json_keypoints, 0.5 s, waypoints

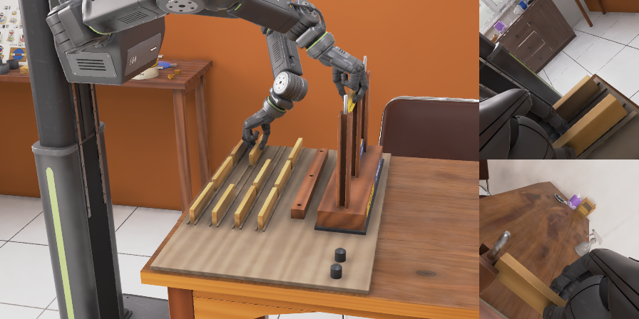R 636 -65 1044, 10 -1 -100, 100 -1 10, 6, tips 13 29 104, 20 47 105, 5 47 105, -8 35 48, -18 34 43. L 348 195 811, 0 0 -100, 100 3 0, 7, tips 13 -28 104, 20 -47 105, 6 -47 105, -9 -34 54, -18 -33 49. Base. Camera 828 -1475 1479, -28 88 -38, 96 29 -3
{"right": {"points": [623.8, -64.6, 1163.8, 622.6, -65.3, 1043.1, 648.5, -65.5, 1045.7], "thumb": [12.7, 28.5, 104.4], "index": [20.0, 46.9, 105.3], "middle": [5.0, 47.4, 105.0], "ring": [-8.4, 34.7, 47.5], "little": [-18.1, 34.1, 43.4]}, "left": {"points": [347.9, 194.3, 931.3, 361.1, 195.0, 811.3, 334.6, 194.2, 811.3], "thumb": [12.7, -27.7, 104.4], "index": [20.2, -46.7, 105.5], "middle": [5.5, -47.0, 105.1], "ring": [-8.7, -33.9, 53.9], "little": [-17.8, -33.2, 48.8]}, "base": [0.0, 0.0, 0.000]}

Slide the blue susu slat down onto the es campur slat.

{"right": {"points": [633.4, -63.5, 1070.6, 628.9, -64.0, 950.3, 648.9, -64.1, 951.2], "thumb": [14.7, 44.5, 98.7], "index": [18.5, 38.8, 102.5], "middle": [4.5, 40.2, 101.8], "ring": [-8.6, 34.4, 48.0], "little": [-17.8, 34.2, 43.4]}, "left": {"points": [335.8, 195.4, 977.7, 345.9, 195.5, 857.7, 325.9, 194.8, 857.7], "thumb": [14.6, -45.5, 97.7], "index": [18.2, -37.7, 102.5], "middle": [4.6, -39.9, 101.5], "ring": [-8.6, -33.9, 50.6], "little": [-17.5, -33.3, 45.2]}, "base": [-0.2, 0.2, 0.000]}
